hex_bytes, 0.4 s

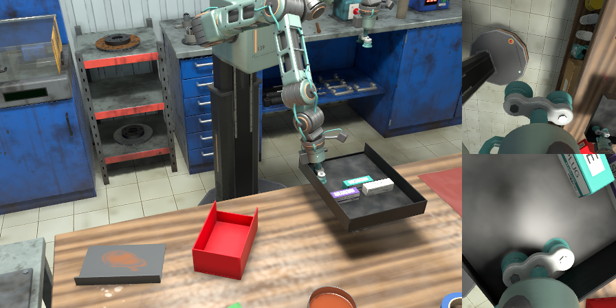R 249 823 1102, 23 95 -20, 3 -21 -98, 0. L 444 562 1517, -1 100 -1, 19 -1 -98, 40. Camera 934, -1 55 83, 100 3 0

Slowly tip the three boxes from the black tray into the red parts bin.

66B8F17C37D681281CFFF800800800800800800000
